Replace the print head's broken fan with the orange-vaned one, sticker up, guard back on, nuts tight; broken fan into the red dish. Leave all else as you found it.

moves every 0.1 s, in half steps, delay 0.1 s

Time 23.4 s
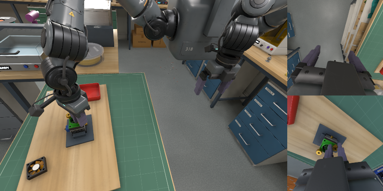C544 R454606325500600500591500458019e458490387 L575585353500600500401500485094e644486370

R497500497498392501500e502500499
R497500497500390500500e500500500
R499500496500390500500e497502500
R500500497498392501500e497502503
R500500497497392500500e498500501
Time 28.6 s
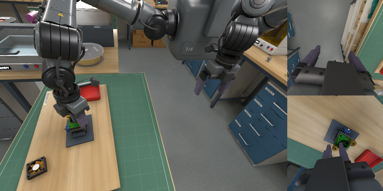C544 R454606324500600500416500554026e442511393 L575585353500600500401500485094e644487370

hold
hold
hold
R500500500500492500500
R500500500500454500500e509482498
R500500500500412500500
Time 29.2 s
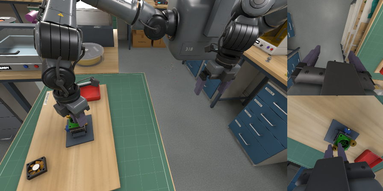C544 R454606324500600500414500552019e442511393 L575585353500600500401500485094e644487370

R500500500500394500500
R500500500500392500500
R498500501498392501500e521466493
R498500501498390501500
R498500501501390502500
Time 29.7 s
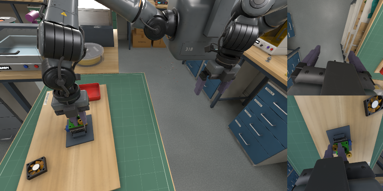C544 R454606324501600500408500461019e447503392 L575585353500600500401500485094e644487370

R497500500500392503500
R497500500500392503500
R497500500498392501500e528468487
R497500500498390501500
R497500500498390501500
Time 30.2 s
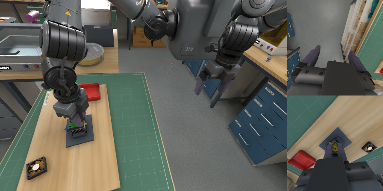C544 R454606325501600500488500401019e453495389 L575585353500600500401500485094e644487370

R497500500498390501500
R499500498498392501500e515488493
R497500497498392501500e506496495
R497500497498390501500e500500500
R497500497498390501500e496502501
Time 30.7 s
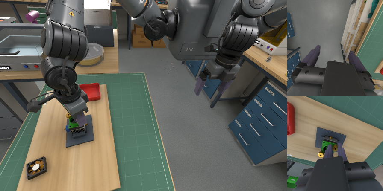C544 R454606325501600500580500440019e458490387 L575585353500600500401500485094e644487370

R497500497498390501500e500500500
R499500498498392501500e497504503
R499500498498392501500
R500500497498390501500e502498499
R500500497500390500500e497502500
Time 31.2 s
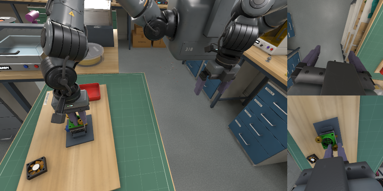C544 R454606325500600500592500539019e459490387 L575585353500600500401500485094e644487370

R500500497500392500500e498502501
R500500497500392500500e497502503
R500500497500390500500e502498499
R500500497500398500500
R502500499500436500500
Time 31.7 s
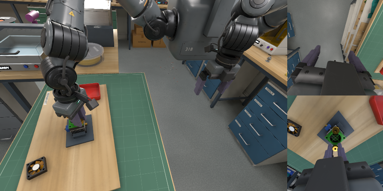C544 R453606325500600500513500599019e458490387 L575585353500600500401500485094e644487370

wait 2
R500500500500500500500
hold
R500500500500500500510
R502500499500500500508
hold
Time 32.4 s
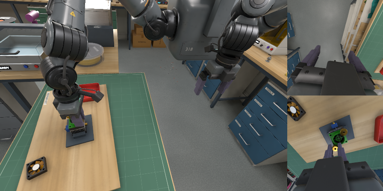C544 R453606325500600500484500599019e460489386 L575585353500600500401500485094e644487370

hold
R498500501500508500500
R498500501500546500500
R500500500500588500500
R500500500500606500500
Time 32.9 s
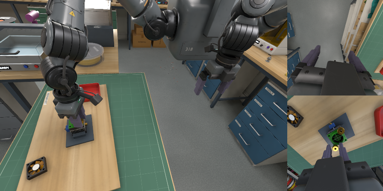C544 R454606325500600500509500600027e459490386 L575585353500600500401500485094e644487370

R500500500500610500500
R500500500500610500500
R500500500500608500500
R500500500500608500500
R500500500500610500500
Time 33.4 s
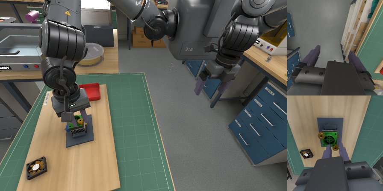C544 R454606325500600500590500543027e451497390 L575585353500600500401500485094e644487370

R500502500500610500500
R500502500500608500500
R500500500500608500500
R500500500500608500500
R500500500500610500500
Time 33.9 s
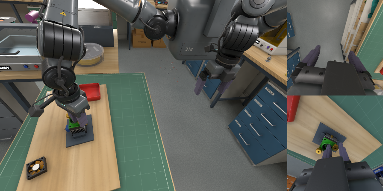C544 R454606324500600500582500443027e445506393 L575585353500600500401500485094e644487370

R500500500500610500500
R500500500500608500500e493516501
R500500500500608500500e502498496
R500500500500610500500
R500500500500610500500e502498499
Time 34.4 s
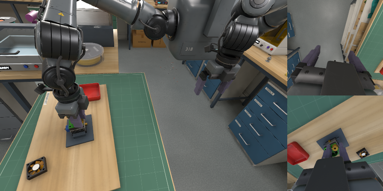C544 R454606324500600500492500400027e443511393 L575585353500600500401500485094e644487370

R500500500502610499500e503496497
R500500500502608499500e502496499
R500502500500608500500e500500500
R498500501500610500500e498504501
R500500500500610500500e500498500
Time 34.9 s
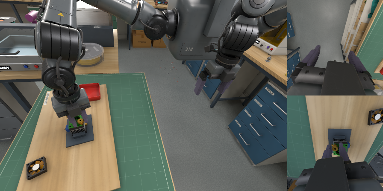C544 R454606324500600500410500457027e443511393 L575585353500600500401500485094e644487370

R500500500500602500500
R500500500500562500500
hold
R500498500500502500500
hold
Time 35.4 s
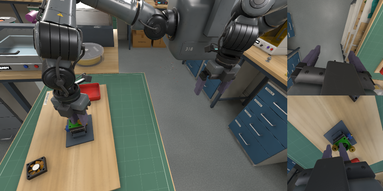C544 R454606325500600500401500515027e442513393 L575585353500600500401500485094e644487370

R500500500500500500473
hold
hold
hold
hold
hold
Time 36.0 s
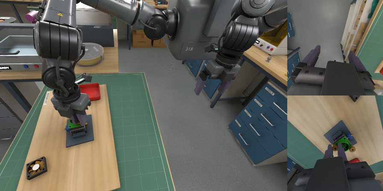C544 R454606324500600500401500515019e442513393 L575585353500600500401500485094e644486370

R500500500500492500500
R500500500500454500500e509482498
R500500500500412500500
R498500501500394500500
R498500501500392500500
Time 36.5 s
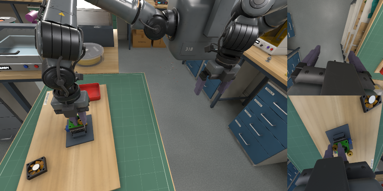C544 R454606324500600500405500470019e443509393 L575585353500600500401500485094e644487370

R498500501500392500500
R497500500500390500500e522466492
R497500500500390503500
R497500500500390503500
R497500500498392501500
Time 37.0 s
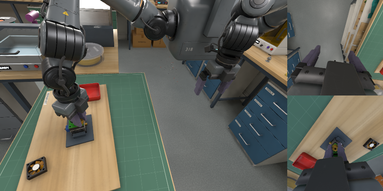C544 R454606325500600500478500402019e448501391 L575585353500600500401500485094e644487370

R497500500498392501500
R497500500498390501500e527468486
R499500498498390501500
R499500498500392503500
R499500498498392501500
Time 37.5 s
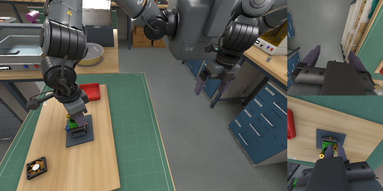C544 R454606325501600500573500432019e454493389 L575585353500600500401500485094e644486370

R499500498500390500500e515488493
R499500498500390500500e507496496
R499500498498390501500e502500499
R499500498498390501500e496502501
R499500498500392500500e499500498
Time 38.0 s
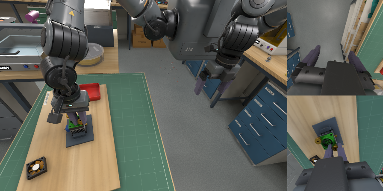C544 R454606325500600500596500530019e458490387 L575585353500600500401500485094e644487370

R499500498500392500500e498502501
R499500498500390500500e500502500
R500500497500390500500e500500500
R500500497500392500500
R499500498500398500500
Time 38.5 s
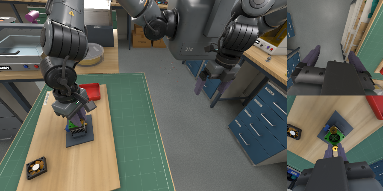C544 R454606325500600500523500597019e458491387 L575585353500600500401500485094e644487370

R500500500500436500500
hold
R500500500500496500500
hold
hold
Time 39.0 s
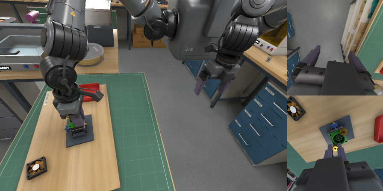C544 R454606325500600500484500599018e461488385 L575585353500600500401500485094e644487370

R500500500500502500510
R500500500500502500508
hold
hold
hold
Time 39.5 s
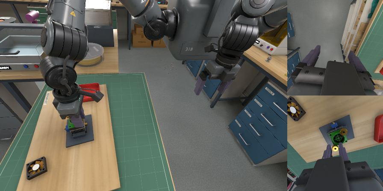C544 R454606325500600500485500599029e461488385 L575585353500600500401500485094e644487370

hold
R500500500500506500500
R500500500500546500500
R500500500500588500500
R500500497500606500500
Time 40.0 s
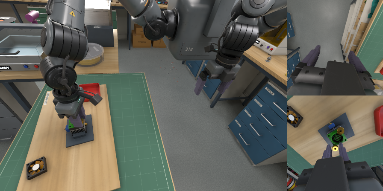C544 R454606325500600500509500600026e460489386 L575585353500600500401500485094e644487370

R500500500500608500500
R500500500500608500500
R500500500500608500500
R500500500500610500500
R500500500500610500500
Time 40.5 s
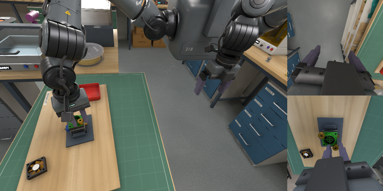C544 R454606324500600500590500543026e452496390 L575585353500600500401500485094e644487370

R500500500500608500500
R500500500500608500500
R500502500500610500500
R500502500500610500500
R500500500501610502500
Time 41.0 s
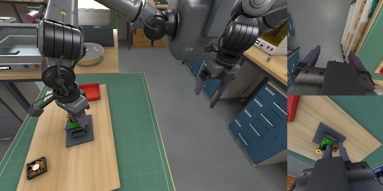C544 R453606325500600500582500443026e446505393 L575585353500600500401500485094e644487370

R500500500500608500500
R500500500500608500500
R501500502502610499500e496508501
R500500500500610500500e503496497
R500500500500610500500e505492496
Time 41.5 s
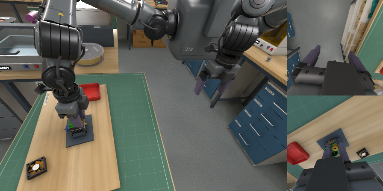C544 R454606324500600500492500400026e442511394 L575585353500600500401500485094e644487370

R500500500500610500500e502496499
R500500500500608500500e499504498
R500502500500608500500e500500500
R500500500500608500500
R500498500500610500500e501496502
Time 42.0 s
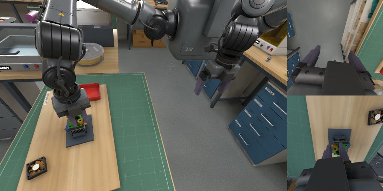C544 R454606324499600500410499457026e443511393 L575585353500600500401500485094e644487370

R500500500499602498500e503494500
R498500501500562500500
R500500500500522500500
R500500500
hold
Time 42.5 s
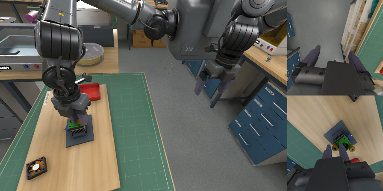C544 R454606324500600500401500515026e442511393 L575585353500600500401500485094e644487370

R500500500500498500473
hold
hold
hold
hold
hold
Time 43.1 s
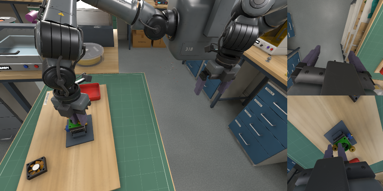C544 R454606324500600500401500514019e442511393 L575585353500600500401500485094e644487370

R500500500500494500500
R500500500500454500500
R500500500500412500500
R498500501500394500500
R498500501500392500500e519468492
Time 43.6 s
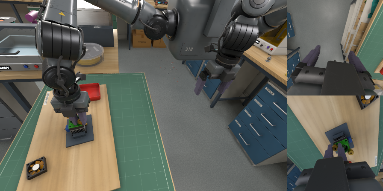C544 R454606324500600500402500480019e443509393 L575585353500600500401500485094e644487370

R498500501501392502500
R498500501501390502500
R497500500501390502500
R497500500500390500500
R497500500500390500500e527468488
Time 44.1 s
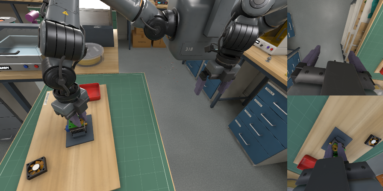C544 R454606325500600500468500405019e448501391 L575585353500600500401500485094e644487370

R497500500498392501500
R499500498498392501500
R499500498500390503500
R499500498498390501500
R499500498498390501500
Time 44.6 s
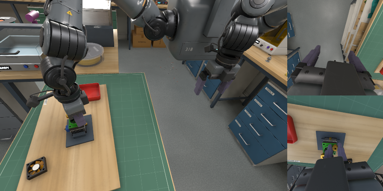C544 R454606325500600500566500424019e455493388 L575585353500600500401500485094e644487370

R499500498498390501500e512488493
R499500498500390500500e497502500
R499500498500392500500
R499500498498392501500e502498499
R499500498498390501500e498502501
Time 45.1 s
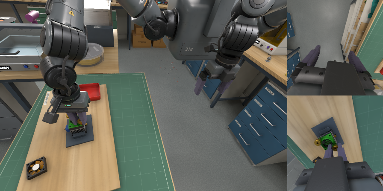C544 R454606325500600500598500519019e458490387 L575585353500600500401500485094e644487370

R499500498500390500500e498502501
R499500498500390500500e496504501
R500500497500390500500e500500500
R500500497500392500500e503498497
R500500500500398500500e504496499
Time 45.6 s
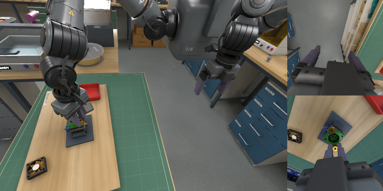C544 R454606325500600500533500594019e458490387 L575585353500600500401500485094e644487370

R500500500500436500500
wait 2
R500500500500500500500
R500500500500500500510
R500500500500500500508
hold
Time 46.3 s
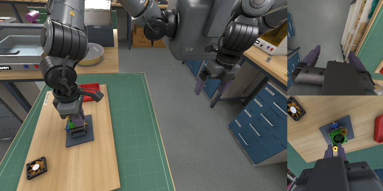C544 R454606325500600500484500599019e459490386 L575585353500600500401500485094e644487370

hold
hold
hold
R500500500500508500500
R500500500500544500500
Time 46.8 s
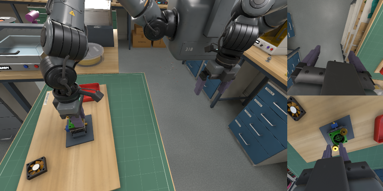C544 R454606325500600500485500599027e459490386 L575585353500600500401500485094e644487370

R500500500500582500500
R502500499500598500500
R500500500500600500500
R500500500500600500500
R500500500500602500500
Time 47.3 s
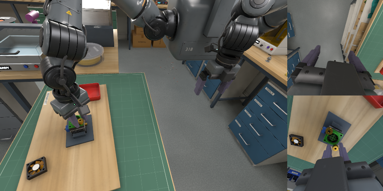C544 R454606325500600500561500580027e454495389 L575585353500600500401500485094e644487370

R500500500500602500500
R500500500500602500500
R500500500500602500500
R500502500500602500500
R500500500500602500500
